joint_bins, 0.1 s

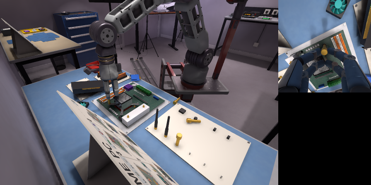R joints 55 30 86 0 63 105, 665 -497 77, 1 -1 -100, -94 -34 0, 14, tips 18 -16 147, 18 15 147, -18 8 143, -18 -7 143. Torso joints 260. Base. Camera 1159 -365 439, -81 -1 -59, -1 100 -1

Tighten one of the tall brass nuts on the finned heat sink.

128 127 126 128 130 128 27 128 127 128 128 128 128 128 128 128 128 128 128 128 128 128 128
